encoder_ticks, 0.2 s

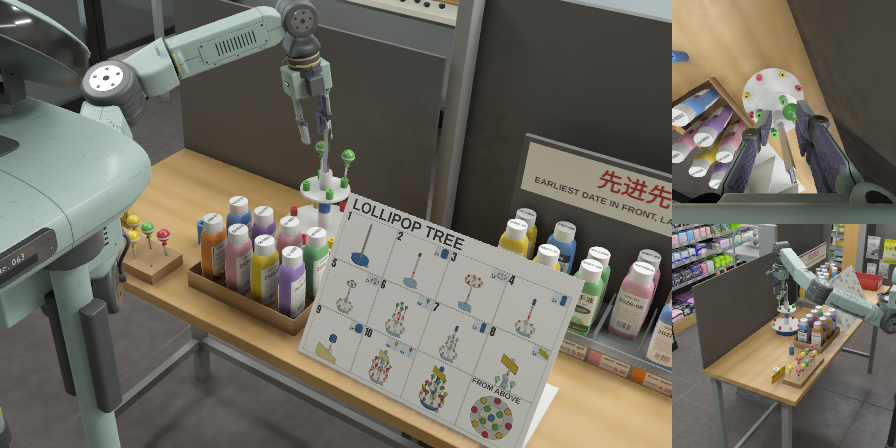R joints -38 114 80 73 68 96 -99, 816 -57 253, 11 -12 -99, 84 -52 16, 31. Torso joints 619. Base. Camera -383 -745 946, 74 39 -55, 49 -87 4
1621,3343,2961,2882,2822,3141,925,31,619,0,0,2048

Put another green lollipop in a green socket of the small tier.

1544,3363,2934,2952,2798,3153,882,31,619,0,0,2048
